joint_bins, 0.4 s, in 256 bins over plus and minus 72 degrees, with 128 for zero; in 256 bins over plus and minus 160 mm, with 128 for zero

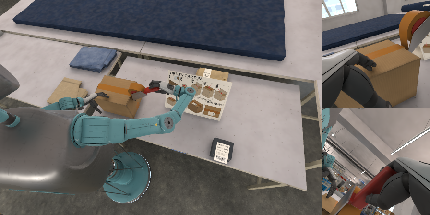R joints 25 42 -7 45 143 -105 -102, 409 -355 1084, 20 89 -41, 10 40 91, 17, tips 14 28 125, 21 59 125, 4 61 126. L joints 27 32 -65 117 12 -50 71, 363 -13 978, -4 -51 -86, -96 25 -10, 96, tips 15 12 123, 22 -105 124, 4 -106 126. Torso joints 459. Base. Camera -150 -528 1850, 48 12 -87, 6 -99 -11

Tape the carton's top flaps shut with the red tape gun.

125 131 128 135 126 133 130 3 129 128 127 128 128 128 128 128 128 128 128 128 128 128 128 128 255 128 128 128 128 128 128 128 128 128 128 128 128 128
